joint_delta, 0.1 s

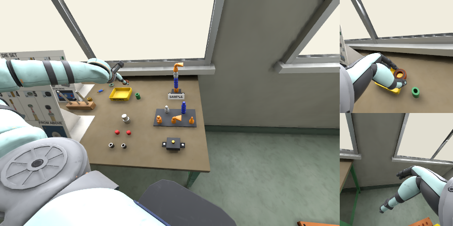R joints 127 119 -78 125 -95 88 -142, 378 -311 386, 12 46 -88, 97 -26 0, 81, tips 13 -10 103, 18 89 104, 3 90 105. L joints 79 111 -89 115 64 -56 141, 486 517 132, 46 -19 -87, -38 -92 0, 18, tips 14 -18 104, 13 -59 105, 5 -38 52. Torso joints 226. Base. Head 27 44. Camera 139 38 494, 54 33 -78, 45 -89 -7

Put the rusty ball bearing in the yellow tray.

Rt500500500i500500500 L461471482430455523558485t500487497i501513497m500500501 B500500500
